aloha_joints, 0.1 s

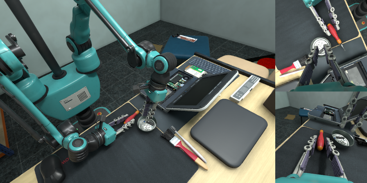R joints -7 60 162 68 90 90, 505 121 24, -11 92 -38, 99 12 0, 30. L joints 9 39 130 19 97 68, 578 182 80, -8 -34 -94, -97 24 0, 20. Torso joints 162. Camera 876 -50 620, -58 40 -71, 65 75 -11
[0.158, 0.677, 2.267, 0.331, 1.701, 1.189, 0.17, -0.128, 1.040, 2.833, 1.182, 1.565, 1.568, 0.26, 0.162]

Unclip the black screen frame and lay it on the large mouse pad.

[0.212, 0.650, 2.283, 0.397, 1.668, 1.260, 0.15, -0.130, 0.994, 2.806, 1.180, 1.558, 1.567, 0.30, 0.162]
